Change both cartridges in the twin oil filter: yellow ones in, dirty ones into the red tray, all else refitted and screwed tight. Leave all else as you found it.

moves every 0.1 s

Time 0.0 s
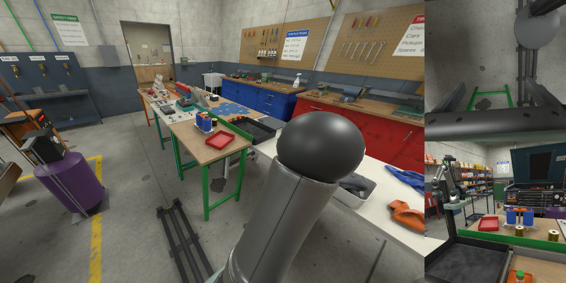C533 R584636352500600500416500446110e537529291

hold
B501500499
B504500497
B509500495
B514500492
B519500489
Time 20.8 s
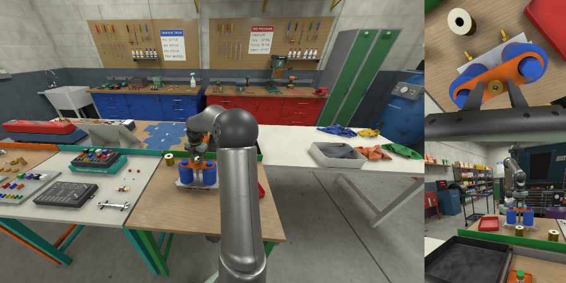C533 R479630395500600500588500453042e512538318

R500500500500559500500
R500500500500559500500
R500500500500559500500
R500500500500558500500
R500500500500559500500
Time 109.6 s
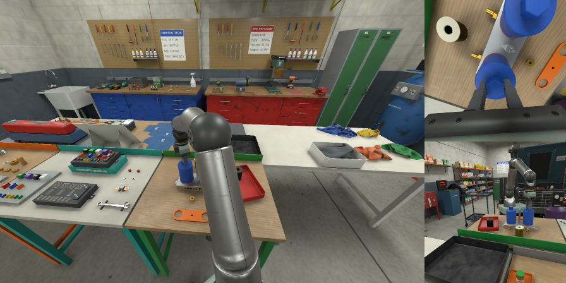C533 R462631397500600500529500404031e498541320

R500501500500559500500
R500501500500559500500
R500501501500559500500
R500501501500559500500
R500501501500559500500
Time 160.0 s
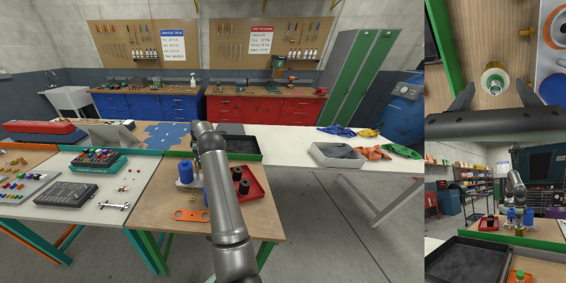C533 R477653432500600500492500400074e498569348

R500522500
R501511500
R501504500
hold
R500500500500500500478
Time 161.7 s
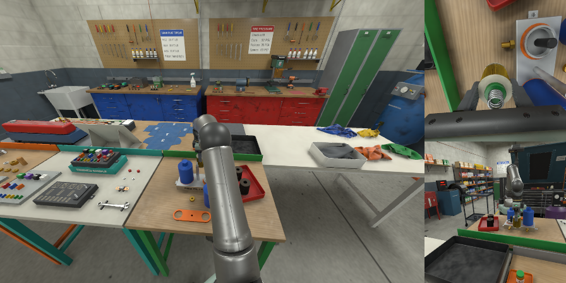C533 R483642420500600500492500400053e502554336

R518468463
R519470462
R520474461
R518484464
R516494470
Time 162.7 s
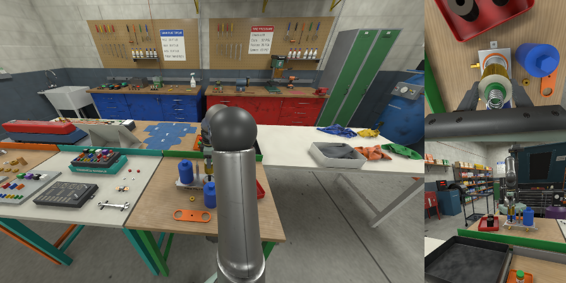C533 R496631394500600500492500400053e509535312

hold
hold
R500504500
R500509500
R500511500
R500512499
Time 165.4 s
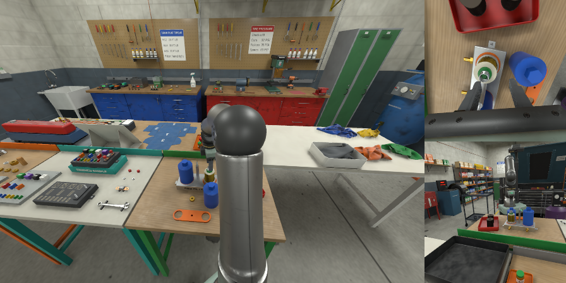C533 R497628385500600500526501404050e511532307

R505494453500459500500
R504501454499459500500
R503506462499466499500
R502509476500476500500
R501508489500487500500
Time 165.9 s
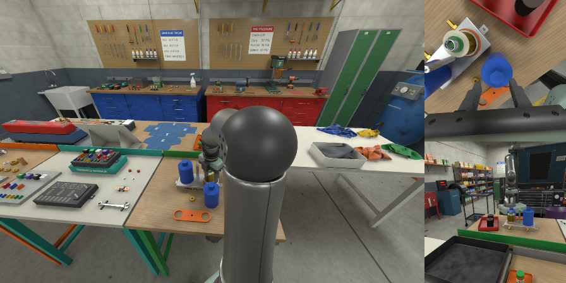C533 R498630367500600500575500434050e514527289

R501505496499495500500
R500501499
hold
hold
R500505500
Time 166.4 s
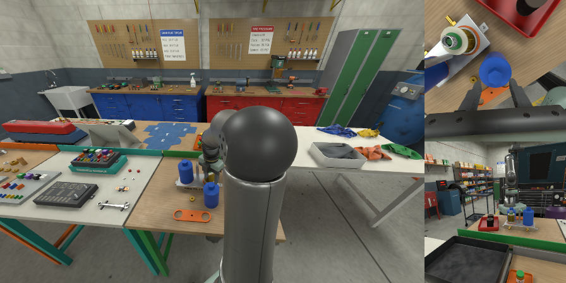C533 R499631365500600500578500438050e514527289

R500512500
R500520500
R500524500
R500521500
R500514500
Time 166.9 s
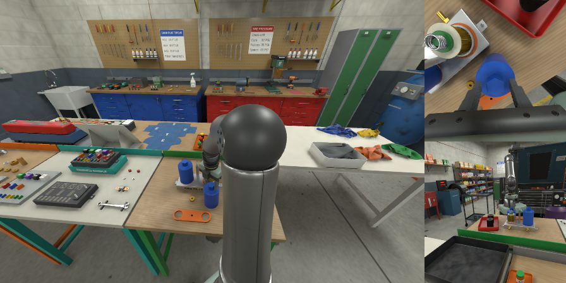C533 R499642365500600499578500438050e514528295

R500507500
hold
hold
R500500500501500500460
R500500500500500500460
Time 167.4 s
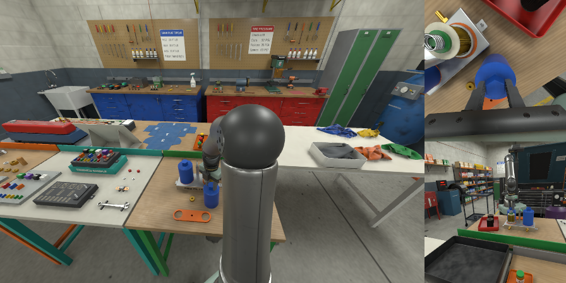C533 R499643365500600500578500438031e514528296

R500500500500500500464
hold
hold
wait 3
R500491500500499500500
R500481500500496500500
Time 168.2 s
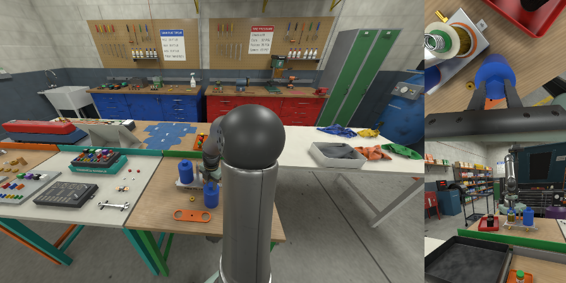C533 R499641365500600500579500438031e514528295

R500466501500490500500
R500454504500484500500
R499448507500480500500
R499448511500479500500
R499450517500480500500
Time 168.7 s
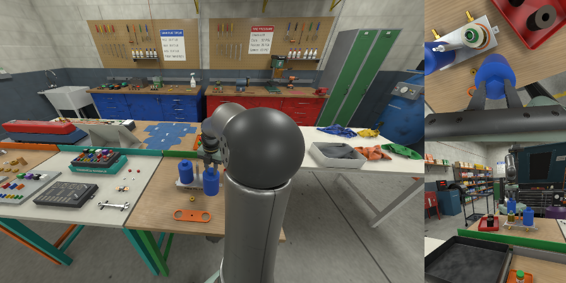C533 R498620368500600500592500461031e514526286

R498452522500480500500
R497458531500479500500
R496467538500480500500
R496484538500483500500
R496498534501485500500
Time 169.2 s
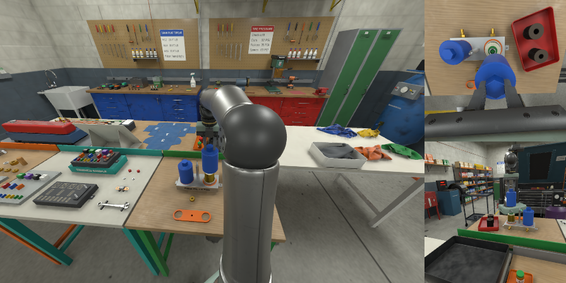C533 R497598385500600499600500501031e514529298

R497506527501488500500e512511529
R499512518500491500500e520509522
R502511509500494501500e517506513
R499505502e508502504
R499501500
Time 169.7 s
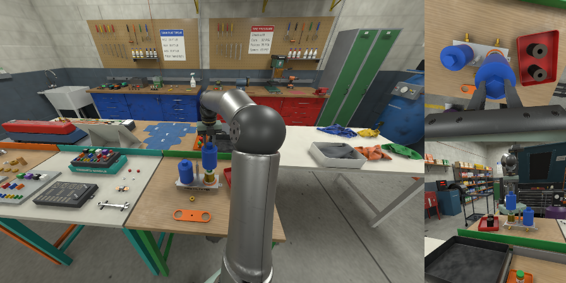C533 R496602394500600500599500516031e521533308

hold
hold
R500507499
R500516499
R500529499
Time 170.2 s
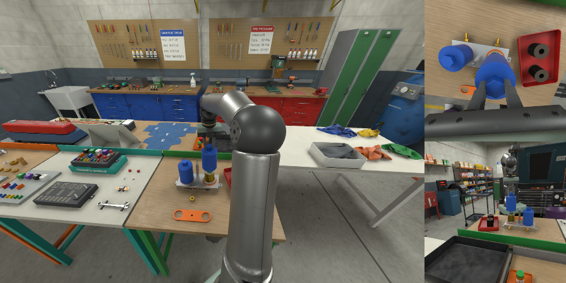C533 R496606394500600500599500516031e521533308

R500540499
R500544500
R500540500
R500529500
R500518500
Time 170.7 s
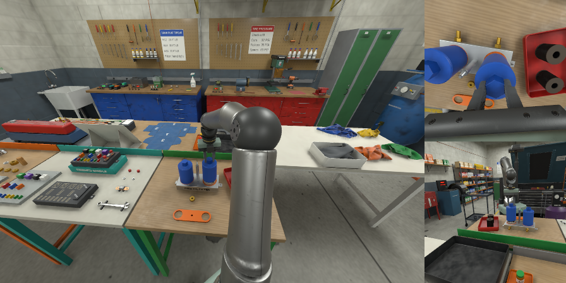C533 R496627394500600500599500516031e522535313

R500512500
R500509500
R500505500
hold
hold
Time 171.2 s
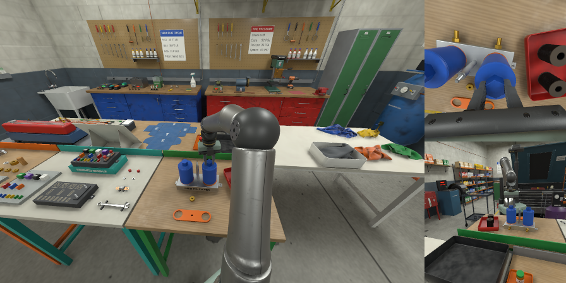C533 R496630394500600500599500516031e522536315

R500503500500514500500
R501503500500531499500
R500503500500545499500
R500503500500554499500
R500503500500558499500
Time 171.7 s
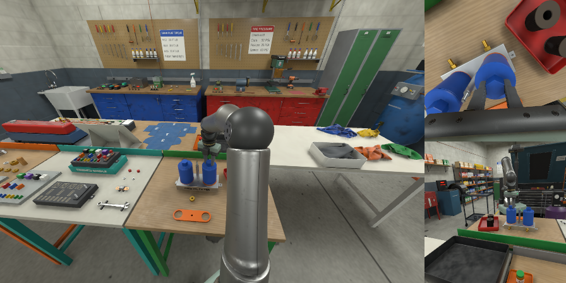C533 R496630394500600500584500446031e518536314

R500503500500560499500
R500503500500560500500
R500503500499559500500
R500503500499559500500
R500503500499560500500
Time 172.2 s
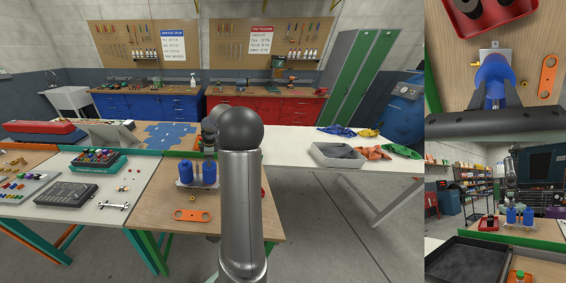C533 R496630394500600500488500401031e513535313

R500502500499560500500
R500502500499560500500
R500502500499560500500
R500502500499559500500
R500502500499560500500
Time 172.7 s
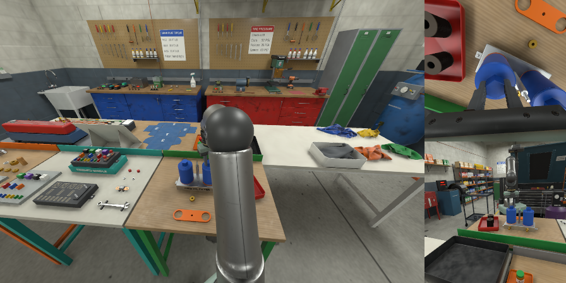C533 R496631394500600500409500458031e508535312

R500502500500560501500
R500502500500560501500
R500502500500559501500
R500502500500559501500
R500502500500560501500
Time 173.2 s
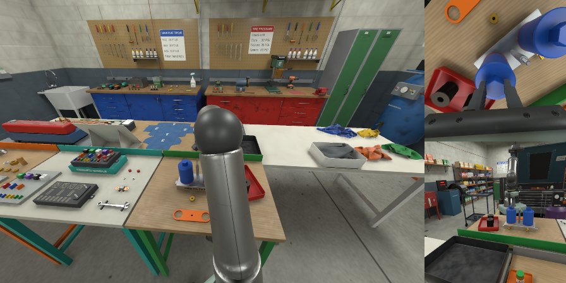C533 R496631394500600500430500571031e502535311

R500502500500560501500
R501502500500560500500
R501502500500559500500
R501502500500560500500
R501502500500560500500
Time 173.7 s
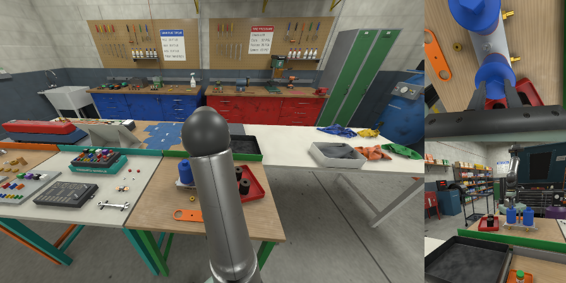C533 R496631394500600500534500594031e496536311

R501502500500560500500
R501502500500560500500
R501502500500558500500
R501501500500549500500
R501501500500537500500
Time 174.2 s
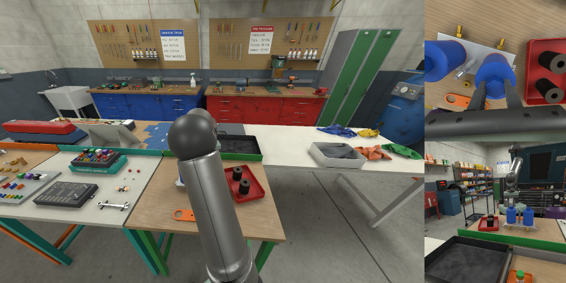C533 R496631394500600500598500522031e490538311

R501501500500521500500
R500501500500508500500
hold
hold
R501502500500500500517
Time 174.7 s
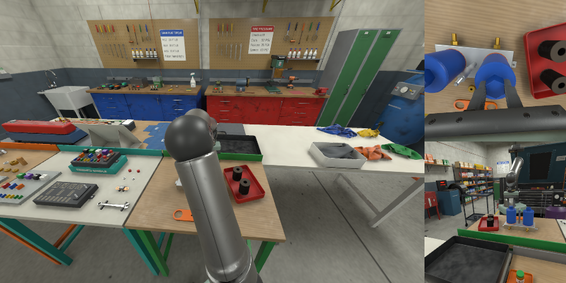C533 R496631394500600500600500509031e488539311

hold
R500501500
hold
R500499500500498500500
R500500500500487500500
R500500500500474500500
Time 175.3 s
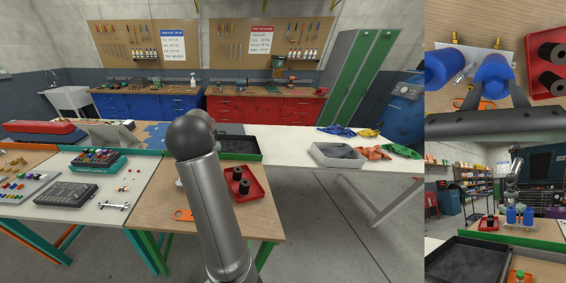C533 R496631394500600500598500518048e489538311

R500500500500459500500
R500500500500447500500
R500500500500443500500
R500500500500442500500
R500500500500441500500
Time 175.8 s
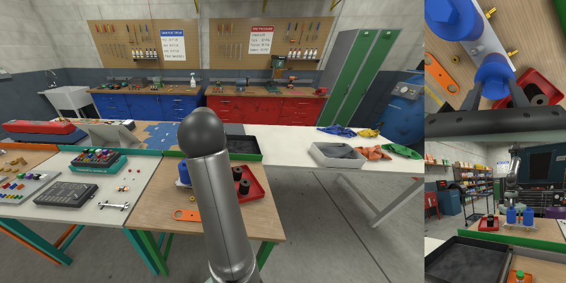C533 R496631394500600500542500591048e495537311

R500500500500441501500
R500500500500441501500
R500499500500441500500
R500500500500441500500
R500500500500442500500
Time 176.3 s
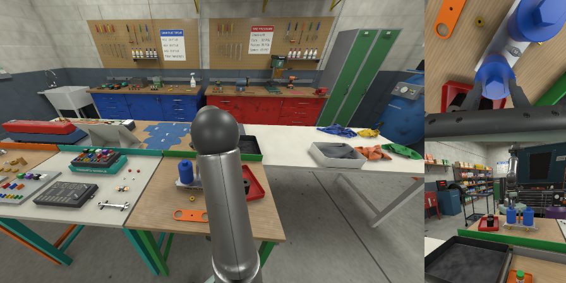C533 R496631394500600500445500584048e501536311

R500500500500442500500
R500500500500441500500
R500500500500441500500
R500500500500441500500
R500500500500441500500
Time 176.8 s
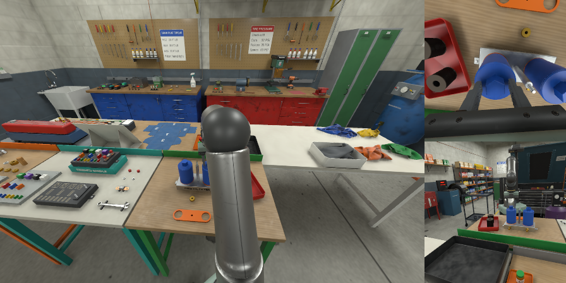C533 R496631394500600500403500477048e507535312

R500500500500441500500
R500499500500441500500
R500500500500441500500
R500500500500441500500
R500500500500441500500
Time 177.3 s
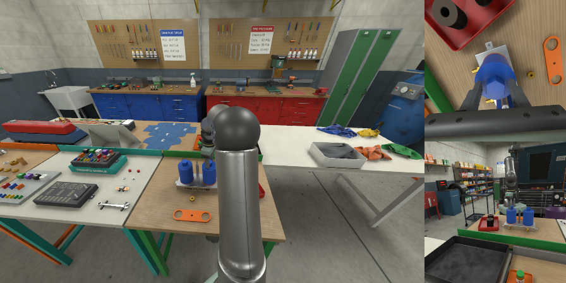C533 R496631394500600500468500405048e512535313

R500500500500441500500
R500500500500441500500
R500500500500442500500
R500500500500441500500
R500500500500441500500
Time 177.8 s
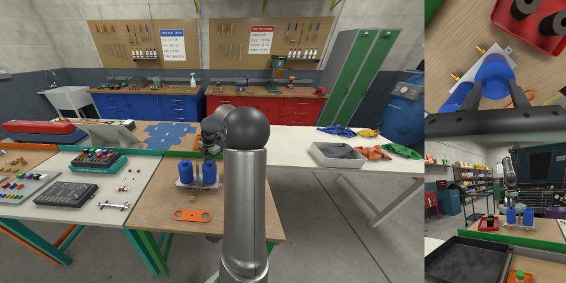C533 R496631394500600500579500439048e517536314

R500500500500443500500
R500500500500454500500
R500500500500467500460
R500500500500482500460
R500500500500494500460
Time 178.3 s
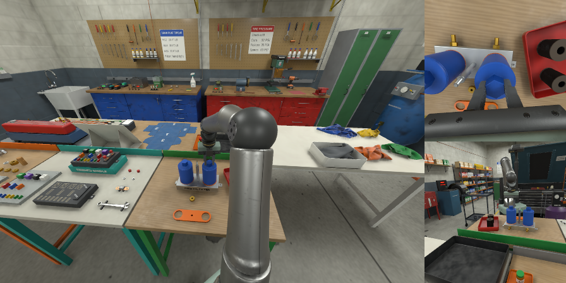C533 R496631394500600500600500509031e521536315

R500500500500499500490
R500500500500502500490
R500500500500513500490
R500500500500526500500
R500500500500541500500
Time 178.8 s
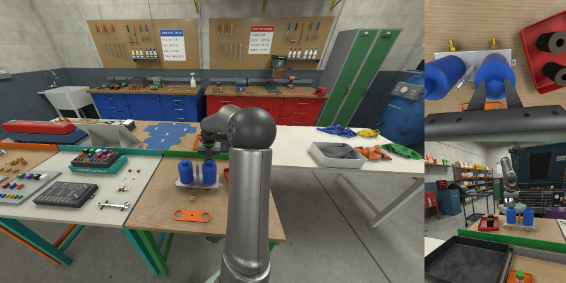C533 R496631394500600500599500490031e520536314

R500500500500553500500
R500500500500558500500
R500500500500559500500
R500501500500559500500
R500501500500559500500
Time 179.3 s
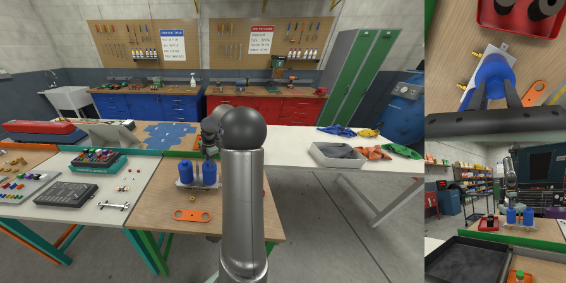C533 R496631394500600500549500413031e514535314

R500501500500559500500
R500501500500559500500
R500501500500559500500
R500501500500559500500
R500501500500558500500
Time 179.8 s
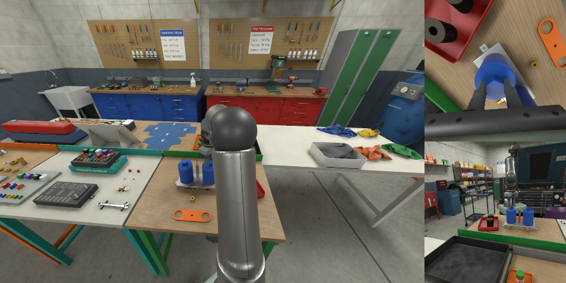C533 R496631394500600500433500425031e509535313

R500501500500559500500
R500501500500559500500
R500501500500559500500
R500501500500559500500
R500501500500559500500e494501500
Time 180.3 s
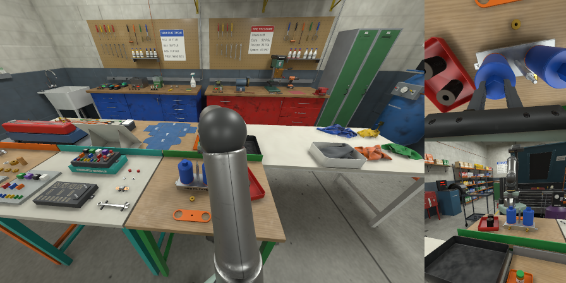C533 R496631394500600500401500517031e504535312

R501501500500558500500
R501501500500558500500
R501501500500559500500
R501501500500559500500
R501501500500559500500
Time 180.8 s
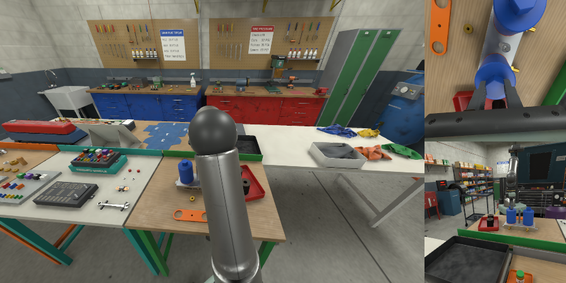C533 R496631394500600500472500596031e499536311

R501501500500559500500
R501501500500559500500
R501501500500559500500
R501501500500559500500
R501501500500557500500
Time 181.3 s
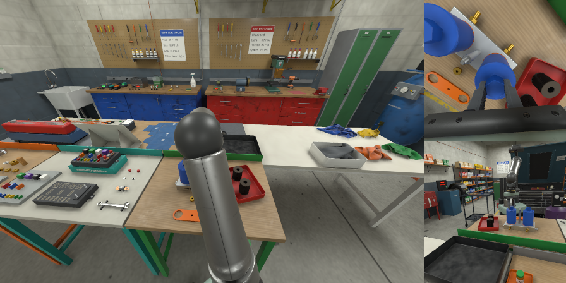C533 R496632394500600500581500558031e492537311

R501501500500546500500
R501501500500533500500
R500501500500518500500
hold
hold
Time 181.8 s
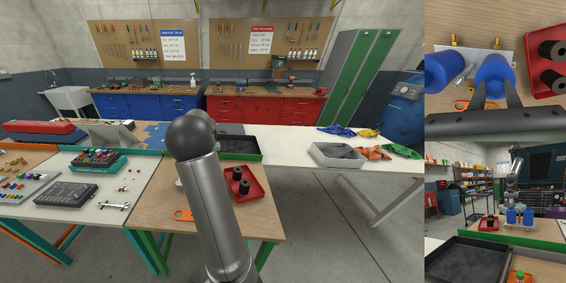C533 R496632394500600500600500509031e488539311

R500501500500500500517
hold
hold
R500500500
R500500500500497500500
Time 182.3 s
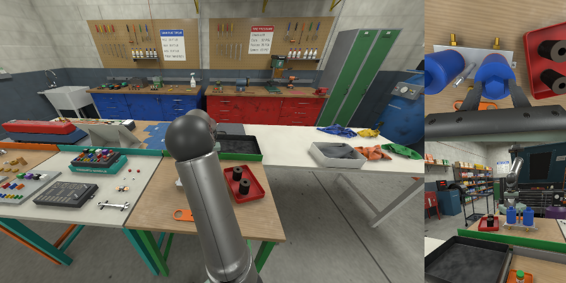C533 R496632394500600500600500509048e488539311

R500500500500487500500
R500499500500474500500
R500499500500459500500
R500500500500447500500
R500500500500442500500
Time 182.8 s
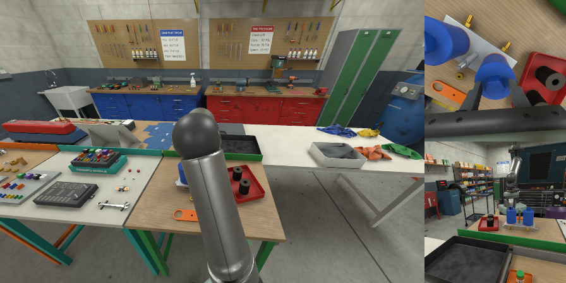C533 R496632394500600500577500564048e493537311

R500500500500442500500
R500500500500441500500
R501500500499441500500
R501500500499441500500
R500500500500441501500
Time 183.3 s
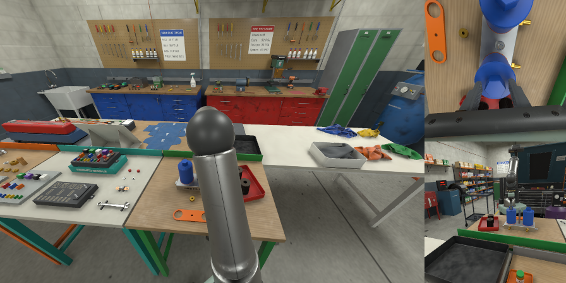C533 R496632394500600500476500597048e499536312

R499500500500441501500
R500500500500441500500
R500500500500442500500
R500500500500442500500
R500500500500441500500
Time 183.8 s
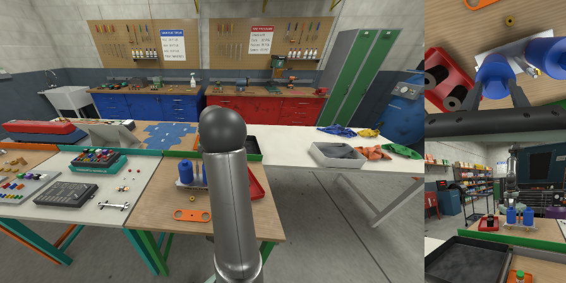C533 R496632394500600500402500521048e505535312

R500500500500441500500
R500500500500442500500
R500500500500442500500
R500500500500441500500
R500500500500441500500
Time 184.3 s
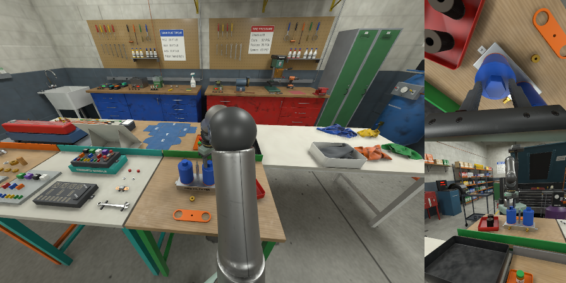C533 R496632394500600500430500429048e510535313

R500500500500441500500
R500500500500441500500
R500500500500442500500
R500500500500441500500
R501500500500441500500
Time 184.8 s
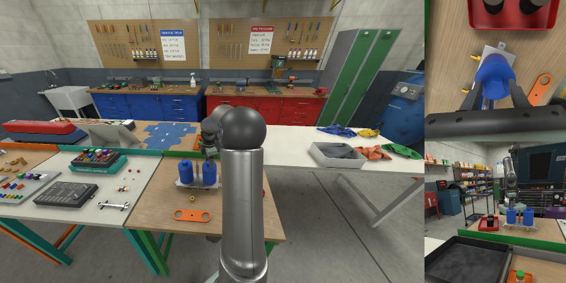C533 R496632394500600500534500406048e515536314

R500500500500441500500
R500500500500441500500
R500500500500443500500
R500500500500454501500
R500500500500467500460
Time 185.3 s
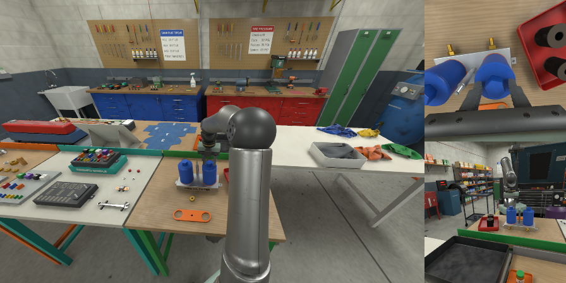C533 R496632394500600500600500493048e520536315

R500500500500482500460
R500500500500494500467
hold
R500500500500503500500
R500500500500515500500
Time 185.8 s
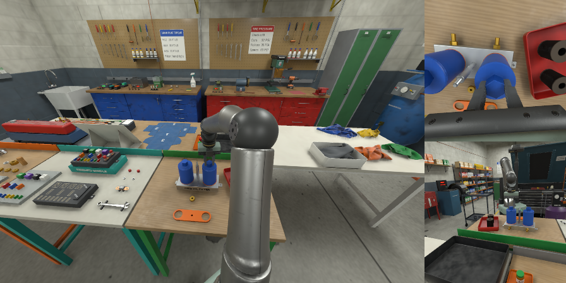C533 R496632394500600500600500509031e521536315

R500500500500529500500
R500500500500543500500
R500500500500554500500
R500500500500558500500
R500500500500559500500
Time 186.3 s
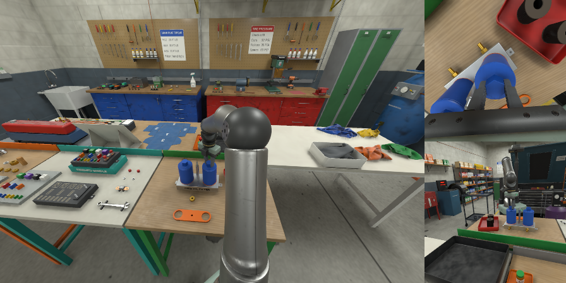C533 R496632394500600500580500439031e517536314

R500500500500559500500
R500500500500559500500
R500500500500559500500
R500500500500559500500
R500501500500558500500
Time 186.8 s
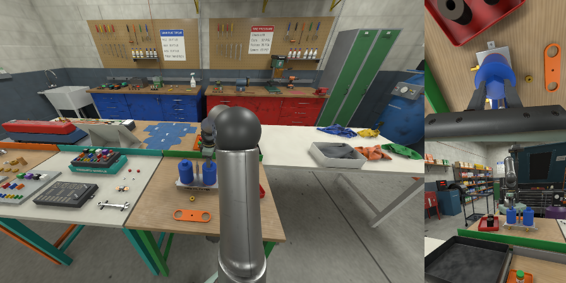C533 R496632394500600500469500405031e511535313

R500501500500559500500
R500501500500559500500
R500501500500559500500
R500501500500559500500
R500501500500559500500
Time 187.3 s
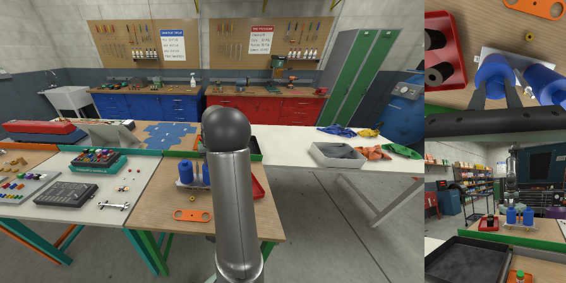C533 R496632394500600500401500487031e506535312

R500501500500558500500
R500501500500558500500
R500501500500559500500
R501501500500559500500
R501501500500559500500
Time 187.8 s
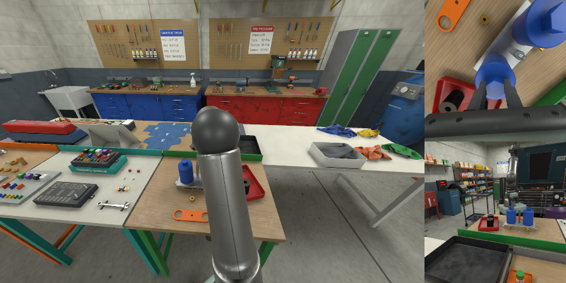C533 R496632394500600500445500583031e500536312

R501501500500559500500
R501501500500559500500
R501501500500559500500e492502500
R501501500500559500500
R501501500500559500500
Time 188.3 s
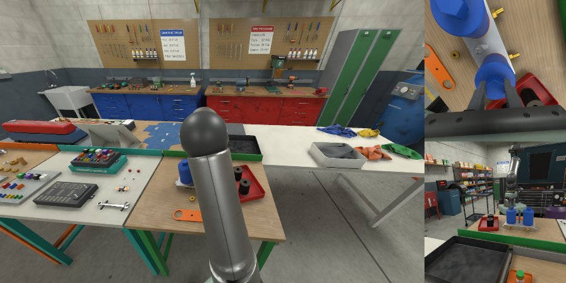C533 R496632394500600500551500586031e495537311

R501501500500559500500
R501501500500557500500
R500501500500549500500
R500501500500537500500
R500501500500521500500e491503500
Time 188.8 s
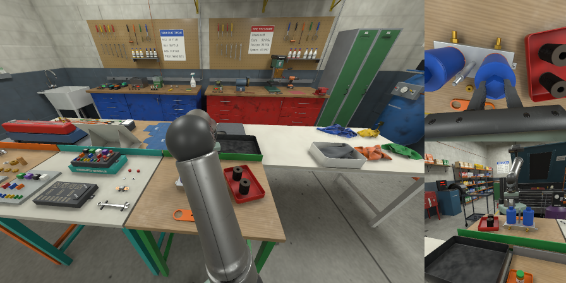C533 R496632394500600500599500515031e488539311

hold
hold
R501501500500505500519
hold
hold
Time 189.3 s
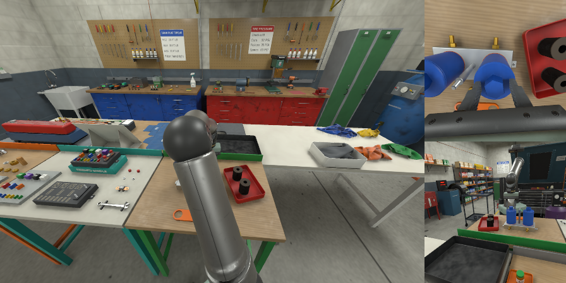C533 R496633394500600500600500504051e487539311

R499500500
R499499500
R500497500
R500493500
R500487500
